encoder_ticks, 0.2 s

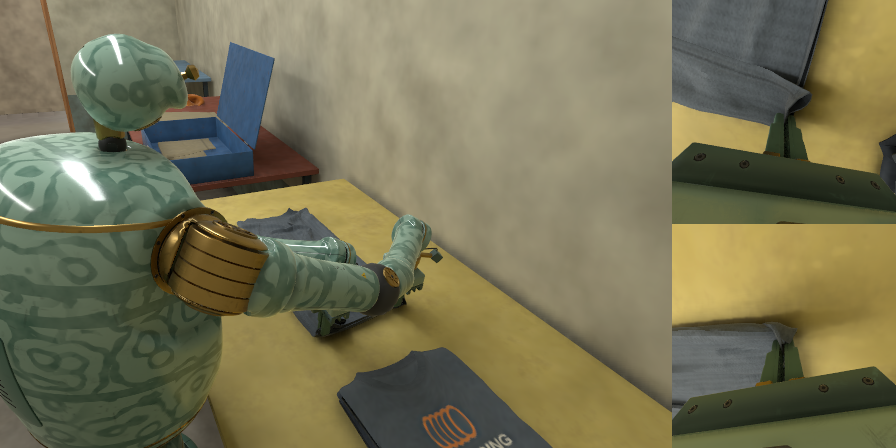R joints 65 14 -50 46 84 -99 70, 624 -184 30, 6 13 -99, -32 -94 -15, 4. L joints 55 -20 -67 60 77 -129 94, 419 -119 29, 4 14 -99, -32 -94 -15, 4. Torso joints 332. Base. Camera -226 -658 726, 70 56 -45, 64 -77 4
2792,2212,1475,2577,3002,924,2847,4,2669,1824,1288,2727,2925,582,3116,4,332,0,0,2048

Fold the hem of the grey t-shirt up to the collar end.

2810,2211,1469,2598,3013,867,2903,0,2673,1842,1314,2777,2971,536,3141,6,332,0,0,2048
